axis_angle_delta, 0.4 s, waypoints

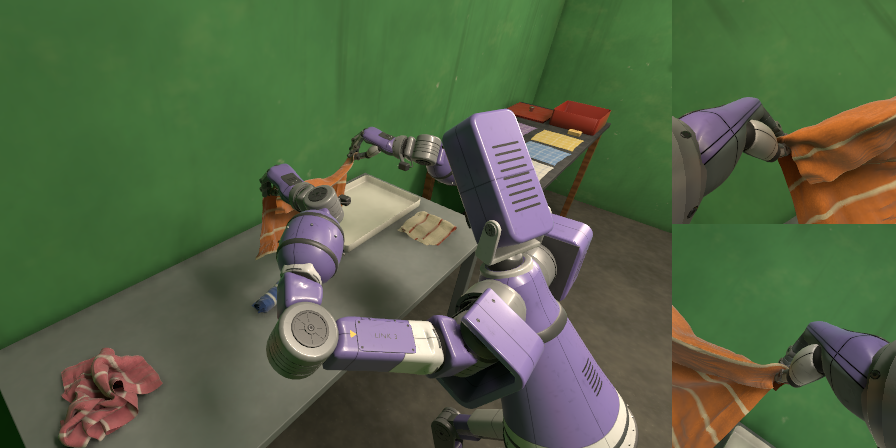R 628 -141 1217, 69 13 -71, 70 13 71, 0, tips 15 40 125, 21 51 126, 4 49 125, -12 47 122. L 624 167 1216, 70 -11 -71, -70 11 -71, 0, tips 13 -46 123, 21 -52 126, 2 -47 124, -12 -47 122. Base. Camera -41 726 1702, 53 -64 -56, -75 -66 5

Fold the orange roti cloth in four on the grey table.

right position: 0.0 0.0 0.1; thumb: 0.4 3.6 -1.8; index: -0.3 -2.1 -1.0; middle: 0.1 -0.9 -0.5; ring: 0.0 0.0 0.0
left position: 0.0 0.0 0.1; rotation: -0.16 0.01 -0.99 0.5; thumb: 0.6 -3.0 -1.6; index: -0.2 2.3 -1.0; middle: 0.2 0.7 -0.4; ring: 0.0 -0.1 0.0
base: -1.8 -6.6 0.1
